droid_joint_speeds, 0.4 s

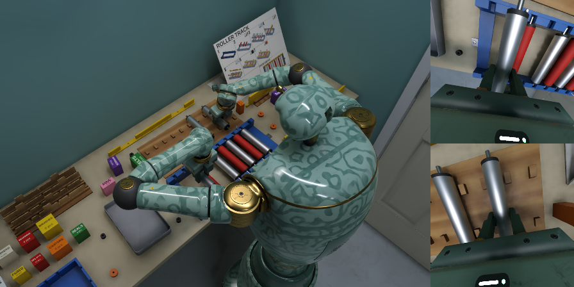R joints 93 16 -111 73 -120 70 -141, 590 -83 876, 25 3 -97, 10 -100 0, 31. L joints 95 52 -96 137 117 -104 124, 331 187 976, 0 0 -100, 12 -99 0, 31. Torso joints 337. Base. Camera -296 609 2134, 49 -38 -79, -59 -80 1

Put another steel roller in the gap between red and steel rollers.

[0.16, 0.04, 0.02, 0.12, 0.07, 0.12, -0.04, 1.00, -0.18, -0.01, -0.05, -0.03, -0.25, 0.07, -0.03, 1.00, 0.000, 0.000, 0.000, 0.000]
